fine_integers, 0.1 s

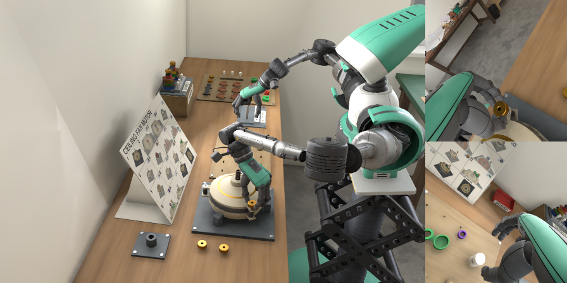R 448 -215 151, 0 1 -100, 100 1 0, 56, tips 15 11 124, 24 82 125, 7 82 126, -10 40 66, -21 39 60. L 411 274 105, 0 1 -100, 85 -53 0, 21, tips 15 -27 124, 24 -64 126, 6 -62 126, -10 -40 66, -21 -39 59. Base. Camera 456 1283 926, 7 -85 -52, -99 -10 3
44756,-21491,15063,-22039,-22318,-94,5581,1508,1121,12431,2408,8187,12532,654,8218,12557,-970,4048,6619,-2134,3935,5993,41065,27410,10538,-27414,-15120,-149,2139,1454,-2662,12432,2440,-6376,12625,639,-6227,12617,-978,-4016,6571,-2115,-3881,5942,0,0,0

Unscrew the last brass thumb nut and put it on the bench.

44790,-21487,15047,-22039,-22316,-88,5607,1514,1130,12433,2408,8151,12525,650,8222,12553,-971,4050,6556,-2115,3937,6004,41146,27480,10505,-24186,-19852,-114,435,1654,-4462,12032,2240,-5576,12325,639,-5627,12317,-978,-4016,6271,-2115,-3881,5642,5,-9,-4
